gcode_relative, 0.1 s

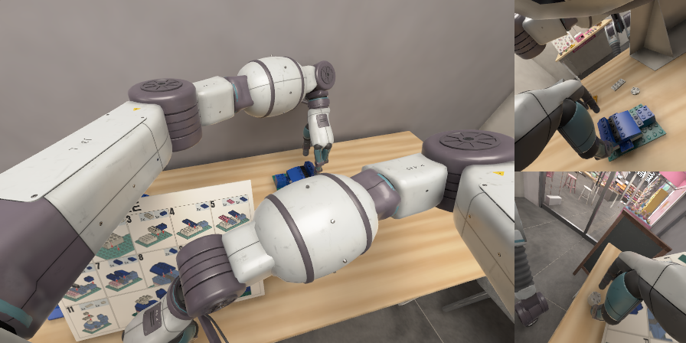R 242 190 56, -1 -1 -100, -47 88 0, 23, tips 21 28 153, 22 88 155, 9 54 93. L 771 -66 104, 0 0 -100, 91 41 0, 47, tips 22 -12 153, 22 -104 155, 9 -54 92. Base. Head 11 46. Camera 226 14 595, 68 13 -72, 19 -98 0

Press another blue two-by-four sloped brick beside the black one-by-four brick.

T1 G91 G1 X0.0 Y0.0 Z0.0 A0.0 B0.0 C0.0 S23.3
T2 G91 G1 X-9.7 Y18.7 Z2.2 A0.0 B0.1 C0.9 S47.1
